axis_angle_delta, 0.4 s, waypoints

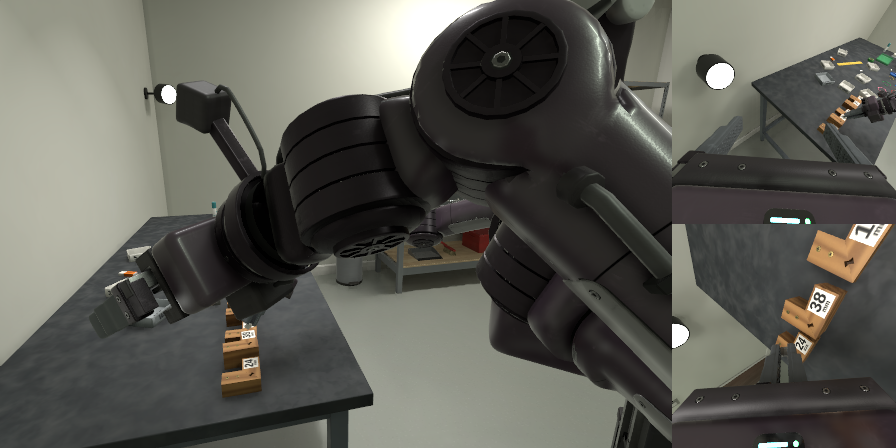R 608 80 963, 14 60 -79, -23 -75 -62, 9. L 344 417 1229, 86 -5 -51, -1 -100 9, 110. Base. Camera 74 595 1359, 51 -83 -25, -85 -52 0

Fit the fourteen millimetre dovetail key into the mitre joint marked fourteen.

right position: 0.9 -1.0 -0.3; rotation: -0.06 0.46 -0.89 18.0; gripper: 0.0
left position: 0.0 0.0 0.0
base: 0.0 0.0 0.0
